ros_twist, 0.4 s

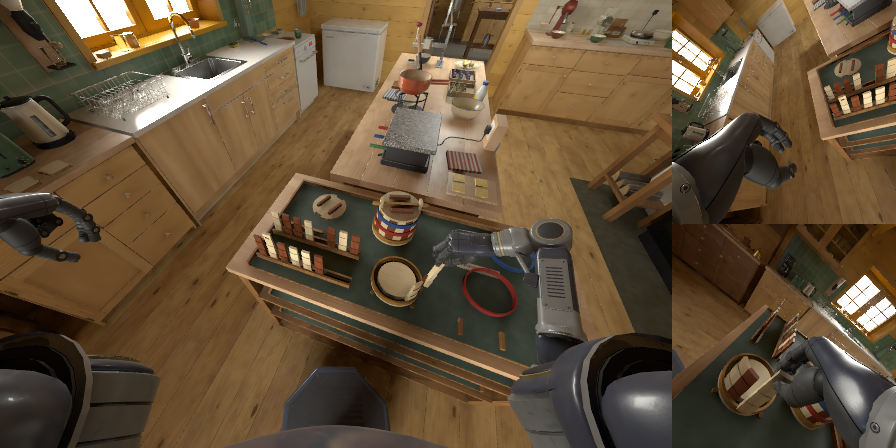R 419 -300 205, 7 26 -96, 30 91 27, 1, tips 16 38 123, 24 54 126, 6 55 125, -10 43 56, -22 42 51. L 313 434 454, 0 0 -100, -100 0 0, 23, tips 15 -28 124, 24 -66 125, 6 -65 125, -10 -40 66, -21 -39 59. Base. Head 0 52. Camera 108 0 772, 62 0 -78, 0 -100 0

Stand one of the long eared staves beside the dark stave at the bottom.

right_twist: {linear: {x: 0.002, y: 0.005, z: -0.006}, angular: {x: 0.06, y: -0.01, z: -0.01}}
right_gripper: {position: 0.000}
right_thumb: {thumb_x: 0.000, thumb_y: 0.000, thumb_z: 0.000}
right_index: {index_x: 0.000, index_y: 0.000, index_z: 0.000}
right_middle: {middle_x: 0.000, middle_y: 0.000, middle_z: 0.000}
right_ring: {ring_x: 0.000, ring_y: 0.000, ring_z: 0.000}
right_little: {little_x: 0.000, little_y: 0.000, little_z: 0.000}
left_twist: {linear: {x: 0.000, y: 0.000, z: 0.000}, angular: {x: 0.00, y: 0.00, z: 0.00}}
left_gripper: {position: 0.023}
left_thumb: {thumb_x: 0.000, thumb_y: 0.000, thumb_z: 0.000}
left_index: {index_x: 0.000, index_y: 0.000, index_z: 0.000}
left_middle: {middle_x: 0.000, middle_y: 0.000, middle_z: 0.000}
left_ring: {ring_x: 0.000, ring_y: 0.000, ring_z: 0.000}
left_little: {little_x: 0.000, little_y: 0.000, little_z: 0.000}
cmd_vel: {linear: {x: 0.000, y: 0.000}, angular: {z: 0.000}}
head: {pan: 0.00, tilt: 0.00}
